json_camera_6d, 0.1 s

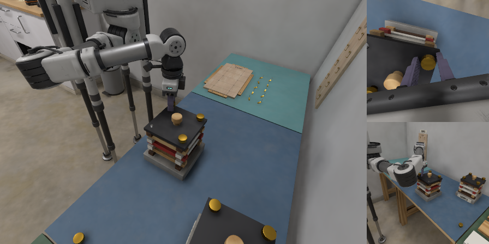R -44 -66 672, -6 72 69, 9 -68 73, 34. Base. Camera 613, 6 -72 -69
{"arm": {"position": [-0.044, -0.066, 0.672], "rotation": [-0.994, -0.101, 0.027, 0.089, -0.682, 0.726], "gripper": 0.034}, "base": [0.000, 0.000, 0.000]}

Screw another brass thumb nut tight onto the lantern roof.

{"arm": {"position": [-0.044, -0.066, 0.672], "rotation": [-0.994, -0.102, 0.028, 0.090, -0.682, 0.726], "gripper": 0.020}, "base": [0.000, 0.000, 0.000]}
